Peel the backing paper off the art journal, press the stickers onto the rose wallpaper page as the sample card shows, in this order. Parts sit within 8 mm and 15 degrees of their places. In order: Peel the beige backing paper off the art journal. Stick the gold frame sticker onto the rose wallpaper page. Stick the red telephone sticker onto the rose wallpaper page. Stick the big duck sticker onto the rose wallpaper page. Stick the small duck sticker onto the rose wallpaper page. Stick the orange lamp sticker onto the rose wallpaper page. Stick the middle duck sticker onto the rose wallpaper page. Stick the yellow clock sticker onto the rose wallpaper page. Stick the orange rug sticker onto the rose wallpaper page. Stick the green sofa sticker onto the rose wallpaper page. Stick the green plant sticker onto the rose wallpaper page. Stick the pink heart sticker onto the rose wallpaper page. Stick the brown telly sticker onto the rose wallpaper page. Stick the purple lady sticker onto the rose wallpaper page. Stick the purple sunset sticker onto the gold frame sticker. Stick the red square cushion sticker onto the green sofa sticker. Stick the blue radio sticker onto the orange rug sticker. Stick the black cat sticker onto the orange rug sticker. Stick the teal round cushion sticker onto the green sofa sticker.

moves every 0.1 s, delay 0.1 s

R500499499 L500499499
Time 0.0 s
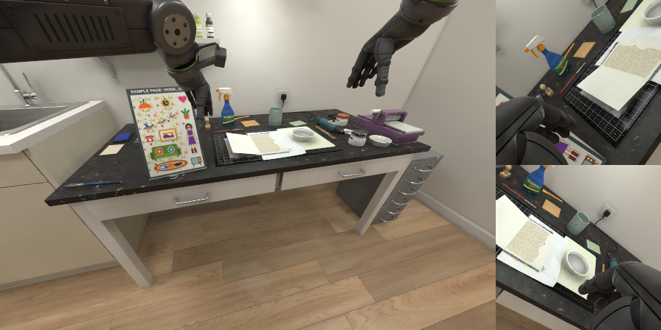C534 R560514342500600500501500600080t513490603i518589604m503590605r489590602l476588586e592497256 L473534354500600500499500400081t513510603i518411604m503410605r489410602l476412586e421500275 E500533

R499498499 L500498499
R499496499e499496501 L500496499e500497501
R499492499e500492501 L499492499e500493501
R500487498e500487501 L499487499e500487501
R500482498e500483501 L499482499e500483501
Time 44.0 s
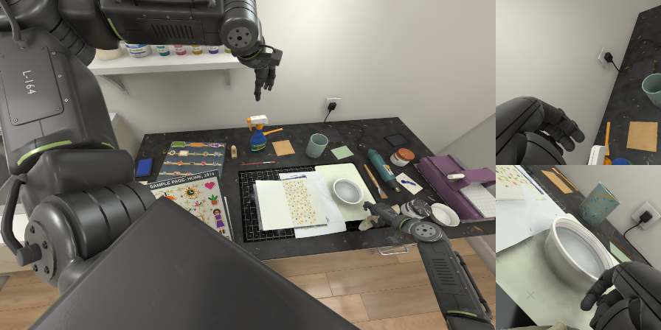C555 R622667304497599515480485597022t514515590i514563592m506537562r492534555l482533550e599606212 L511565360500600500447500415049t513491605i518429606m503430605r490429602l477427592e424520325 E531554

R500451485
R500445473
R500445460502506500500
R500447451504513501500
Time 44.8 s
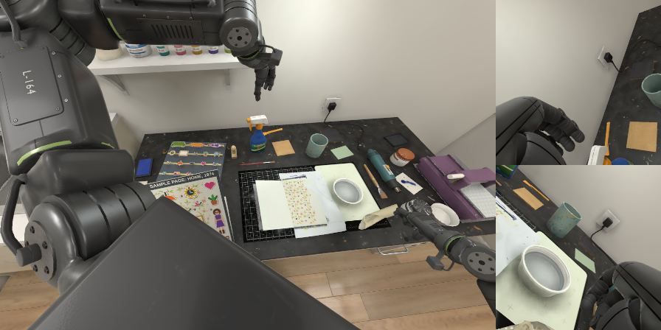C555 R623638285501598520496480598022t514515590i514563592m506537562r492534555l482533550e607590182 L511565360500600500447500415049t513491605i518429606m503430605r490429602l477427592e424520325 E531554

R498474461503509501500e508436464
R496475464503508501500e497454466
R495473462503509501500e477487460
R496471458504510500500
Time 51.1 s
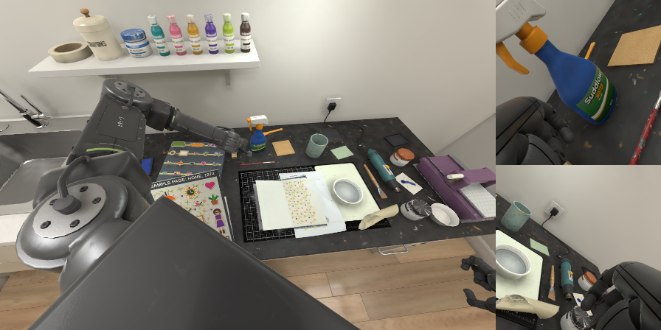C555 R623615251508596529524470592022t514515590i514563592m506537562r492534555l482533550e585583149 L494649371499600500466500406027t513488591i513434591m505464562r492466556l482467550e428559333 E531554

B502512512
B505526528
L496502503500500499500 B507540543
L494503504 B509550553
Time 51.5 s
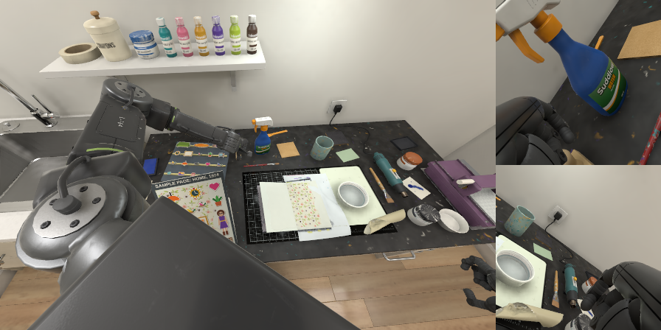C555 R622616252507595529525470592022t514515590i514563592m506537562r492534555l482533550e582583151 L493648372499600500466500406027t513488591i513434591m505464562r492466556l482467550e426559336 E531554

B510556559
B510556560
R501500496 B509551555
B507541545
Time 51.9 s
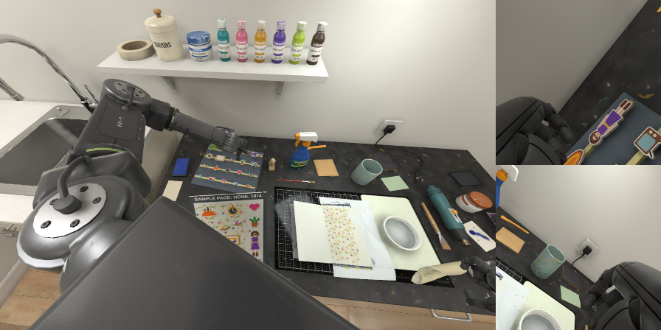C555 R623615250508596528524471592022t514515590i514563592m506537562r492534555l482533550e585582147 L494650371500600500466500406027t513488591i513434591m505464562r492466556l482467550e428559332 E531554

B505529531
B502514515
hold
hold
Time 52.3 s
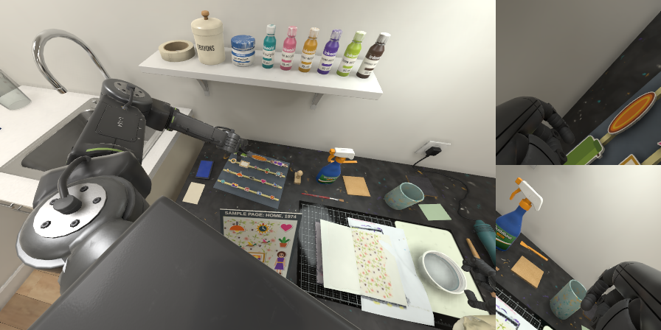C555 R624615250508596528524471592022t514515590i514563592m506537562r492534555l482533550e586582147 L495650370500600500466500406027t513488591i513434591m505464562r492466556l482467550e430559332 E532554

hold
hold
hold
hold
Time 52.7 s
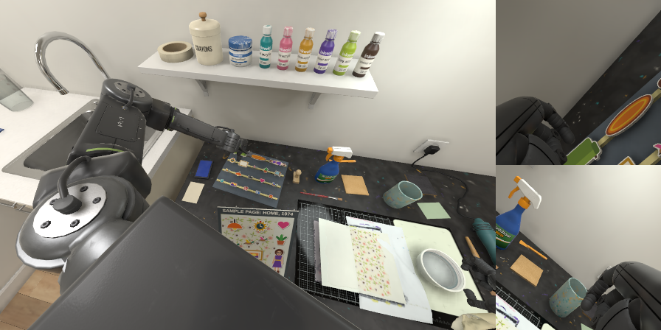C555 R623615251507595529524470592022t514515590i514563592m506537562r492534555l482533550e584583149 L494649371500600500466500406027t513488591i513434591m505464562r492466556l482467550e428559334 E531554

hold
hold
L500499499
hold
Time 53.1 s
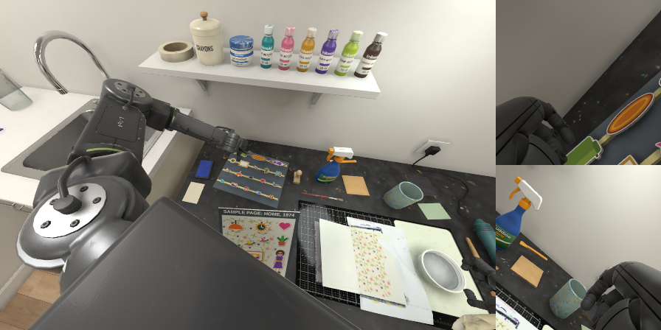C555 R623615251508595529524470592022t514515590i514563592m506537562r492534555l482533550e585583149 L494649371500600500466500406027t513488591i513434591m505464562r492466556l482467550e428559333 E531554

hold
L499505500
L500512499
L501524500
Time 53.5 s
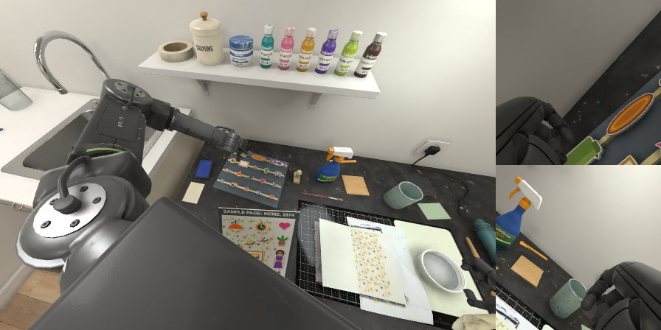C555 R623615251508596529524470592022t514515590i514563592m506537562r492534555l482533550e585583149 L494650371500600500466500406027t513488591i513434591m505464562r492466556l482467550e428559333 E531554

L501533500
L501537501
L501536501
L500531500e516519501
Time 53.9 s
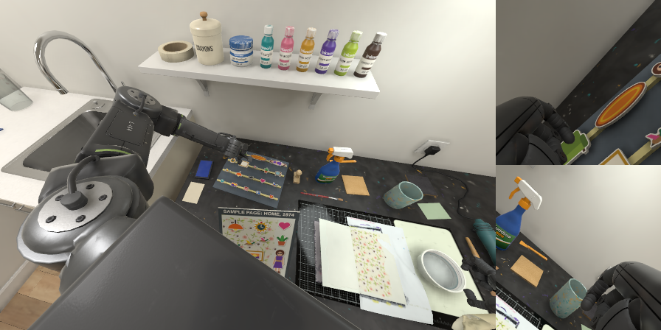C555 R623615251508596529524470592022t514515590i514563592m506537562r492534555l482533550e585583149 L494659372500600500466500406027t513488591i513434591m505464562r492466556l482467550e432565334 E531554

L500526499
L500519499
L499513500
hold
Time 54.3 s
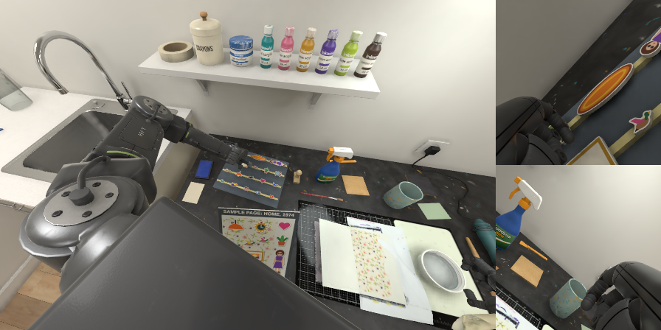C555 R623615251508596529524470592022t514515590i514563592m506537562r492534555l482533550e585583149 L495668372500600500466500406027t513488591i513434591m505464562r492466556l482467550e436571334 E531554

L499503500
hold
L500500499
hold
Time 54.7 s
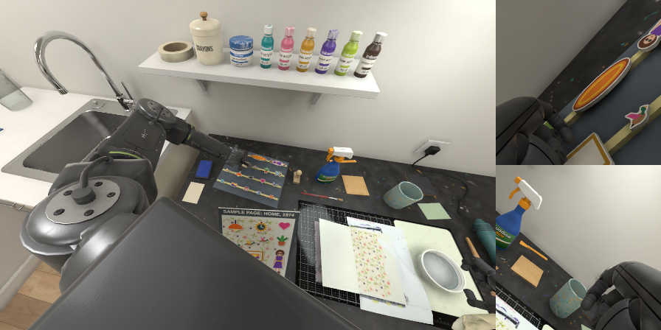C555 R623615251508596529524470592022t514515590i514563592m506537562r492534555l482533550e585583149 L495670372500600500466500406027t513488591i513434591m505464562r492466556l482467550e437571334 E531554

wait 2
L499501499
L499502499
hold
L499502500
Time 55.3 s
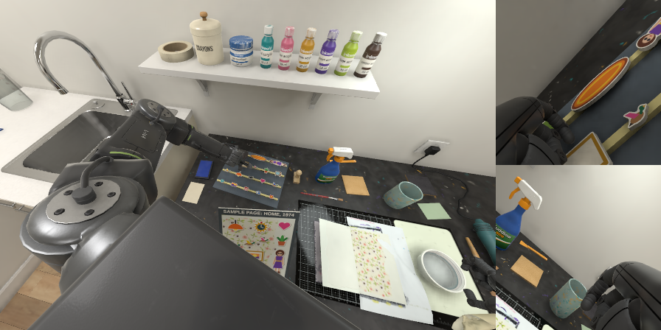C555 R623615251508595529524470592022t514515590i514563592m506537562r492534555l482533550e585583149 L495670372500600500466500406027t513488591i513434591m505464562r492466556l482467550e437572334 E531554

L499502500
L499502500
L499502499
L500502499
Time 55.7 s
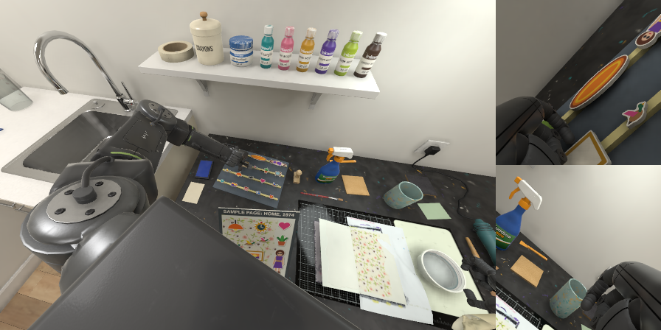C555 R623615251508596529524470592022t514515590i514563592m506537562r492534555l482533550e585583149 L495671372500600500466500406027t513488591i513434591m505464562r492466556l482467550e437572334 E531554

L500502499
L500502500
L499503500
hold
